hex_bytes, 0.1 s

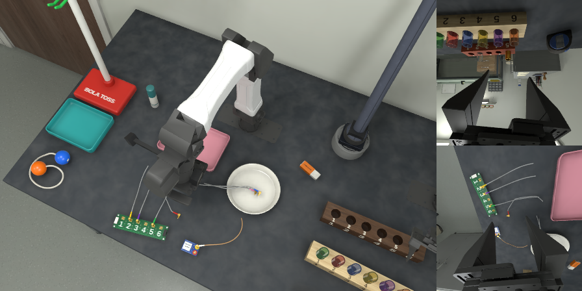R -148 896 337, -15 99 -6, 37 11 92, 62. L 453 883 126, -37 66 -66, 78 -17 -61, 75. Camera 1048, -1 90 44, 100 1 0

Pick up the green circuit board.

79170D8757DC7ED7972C67CF7BE7E08197D58DC000
